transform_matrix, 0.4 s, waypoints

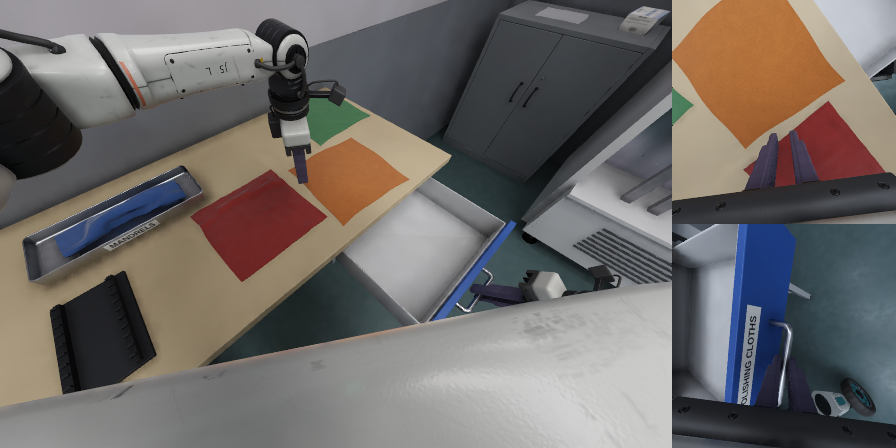R 246 -391 754, 48 31 -82, -68 -45 -58, 12. L 559 -2 922, 7 1 -100, -100 -3 -7, 20. Base. Head -10 56. Camera 140 -13 1309, 55 -10 -83, -17 -98 0
right matrix: 0.546 -0.685 0.482 0.246 -0.838 -0.447 0.314 -0.391 0.001 -0.575 -0.818 0.754; gripper: 0.012
left matrix: 0.032 -0.997 0.069 0.559 -0.999 -0.031 0.008 -0.002 -0.005 -0.070 -0.998 0.922; gripper: 0.020
base: 0.000 0.000 0.000
head: -0.176 0.976

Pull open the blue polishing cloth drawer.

right matrix: 0.543 -0.688 0.481 0.240 -0.840 -0.449 0.305 -0.395 0.006 -0.570 -0.822 0.754; gripper: 0.000
left matrix: 0.033 -0.997 0.076 0.559 -0.999 -0.032 0.008 -0.002 -0.005 -0.076 -0.997 0.922
head: -0.176 0.974
